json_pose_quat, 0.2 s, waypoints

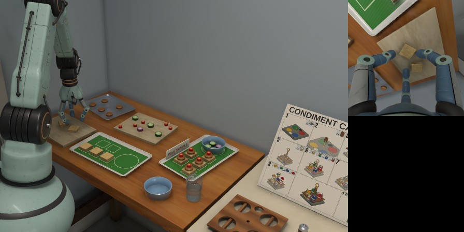R 309 220 875, 0 0 -100, -47 88 0, 52, tips 0 -34 146, 30 17 147, -29 17 147. Base. Camera -595 -939 1663, 71 51 -48, 60 -80 3
{"arm": {"position": [0.309, 0.220, 0.875], "rotation": [0.001, 0.241, -0.971, 0.000], "gripper": 0.052, "thumb": [0.000, -0.034, 0.146], "index": [0.030, 0.017, 0.147], "middle": [-0.029, 0.017, 0.147]}, "base": [0.000, 0.000, 0.000]}

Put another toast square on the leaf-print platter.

{"arm": {"position": [0.308, 0.221, 0.864], "gripper": 0.056, "thumb": [0.000, -0.036, 0.147], "index": [0.031, 0.018, 0.147], "middle": [-0.031, 0.018, 0.147]}}
